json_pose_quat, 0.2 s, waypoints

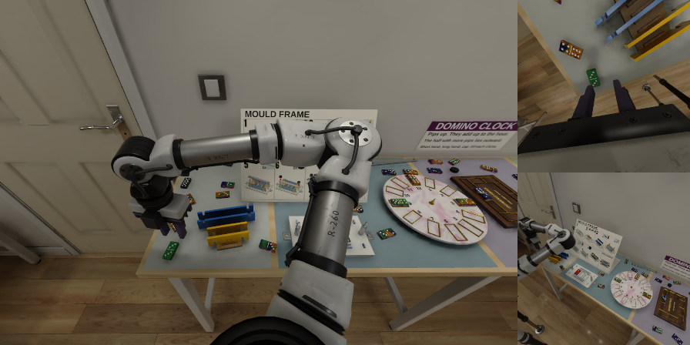R 514 245 943, 0 0 -100, -8 -100 0, 35. Base. Head 6 41. Camera 254 8 1385, 75 8 -66, 10 -99 0
{"arm": {"position": [0.514, 0.245, 0.943], "rotation": [0.001, -0.999, 0.042, -0.001], "gripper": 0.035}, "base": [0.000, 0.000, 0.000], "head": [0.101, 0.722]}

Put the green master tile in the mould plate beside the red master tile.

{"arm": {"position": [0.507, 0.276, 0.921], "rotation": [0.001, -0.999, 0.051, -0.001]}}
